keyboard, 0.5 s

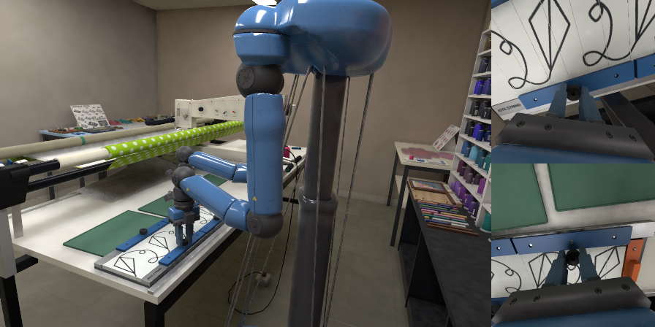R -235 510 1202, 0 100 0, 32 0 95, 25. L -185 519 925, 0 100 0, 79 0 61, 26. Base. Camera 1422, 1 25 97, 100 -5 0

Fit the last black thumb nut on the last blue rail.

R> a17 f2 w7 x7 L> x9
